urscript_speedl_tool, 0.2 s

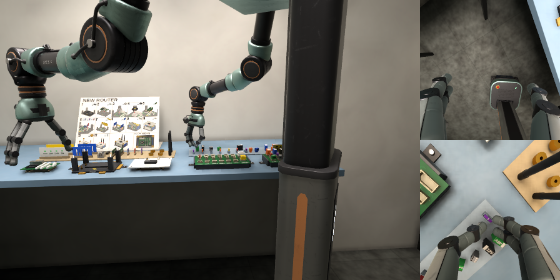R -78 281 1196, -12 99 -1, -80 -9 60, 9, tips 0 -14 145, 12 12 147, -12 12 146. L -459 178 678, 0 100 0, 49 0 87, 126, tips 0 75 145, 12 -74 147, -12 -74 147. Base. Camera 334, 0 21 98, 100 1 0

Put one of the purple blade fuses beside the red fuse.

speedl(in_tool([-0.004, -0.005, 0.031, 0.00, 0.00, 0.00]), a=5) # right
rq_move(236) # right
set_thumb([0.000, 0.000, 0.000]) # right
set_index([0.000, 0.000, 0.000]) # right
set_middle([0.000, 0.000, 0.000]) # right
speedl(in_tool([0.000, 0.000, 0.000, 0.00, 0.00, 0.00]), a=5) # left
rq_move(0) # left
set_thumb([0.000, 0.000, 0.000]) # left
set_index([0.000, 0.000, 0.000]) # left
set_middle([0.000, 0.000, 0.000]) # left
set_base([0.000, 0.000, 0.00])
